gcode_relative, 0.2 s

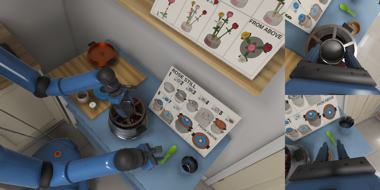R 612 -340 185, 69 1 -72, 1 -100 0, 30. L 577 -76 197, 29 -30 -91, -72 -69 -1, 77. Base. Camera 389 -522 1050, 28 47 -83, 90 -42 6

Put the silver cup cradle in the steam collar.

T2 G91 G1 X0.0 Y0.0 Z0.0 A0.0 B0.0 C0.0 S67.3
